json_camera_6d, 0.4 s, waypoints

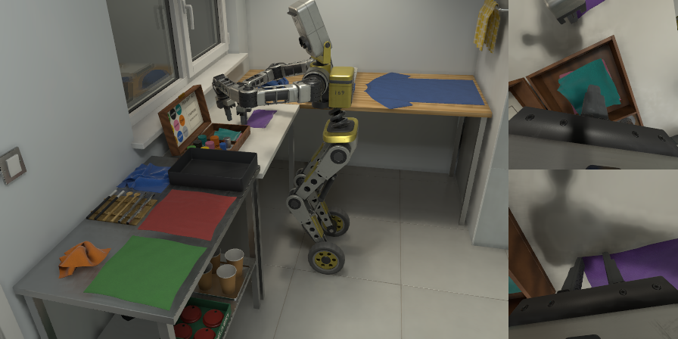R -56 -258 2468, 6 88 48, 26 -47 84, 35. L -129 -268 2277, 19 81 55, 60 35 -72, 0. Base. Camera 959, -5 -88 -48
{"right": {"position": [-0.056, -0.258, 2.468], "rotation": [-0.965, -0.072, 0.252, 0.256, -0.473, 0.843], "gripper": 0.035}, "left": {"position": [-0.129, -0.268, 2.277], "rotation": [0.779, -0.465, 0.420, 0.598, 0.353, -0.719], "gripper": 0.000}, "base": [0.000, 0.000, 0.000]}

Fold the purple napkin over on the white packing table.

{"right": {"position": [-0.056, -0.256, 2.469], "rotation": [-0.963, -0.077, 0.259, 0.264, -0.473, 0.841], "gripper": 0.028}, "left": {"position": [-0.129, -0.268, 2.277], "rotation": [0.779, -0.465, 0.420, 0.598, 0.353, -0.719], "gripper": 0.000}, "base": [0.000, 0.000, 0.000]}
